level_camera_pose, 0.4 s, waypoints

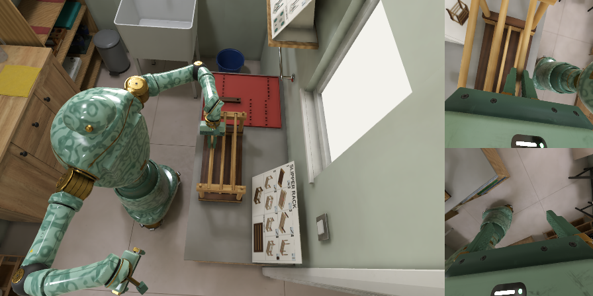R -278 987 -11, 0 100 0, -35 0 -94, 110. L -14 1070 520, -3 90 -44, -100 -1 5, 12. Base. Camera 1297, 3 90 43, 100 -3 0
R431747247500600500465500406110 L497767380497590456400499505012 B500500500

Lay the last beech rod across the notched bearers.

R430747247500600500465500406110 L497768380497590456400499505000 B500499500
